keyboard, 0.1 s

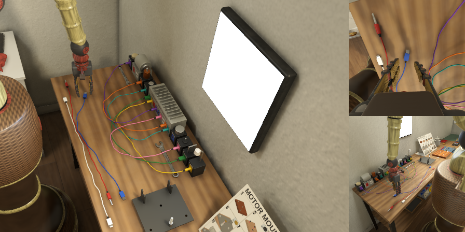R -312 1232 1251, 0 100 0, 97 0 25, 46. Base. Camera 1290, 9 73 67, 99 -12 0

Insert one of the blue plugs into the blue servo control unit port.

> a1 f4 w1 e3 x20
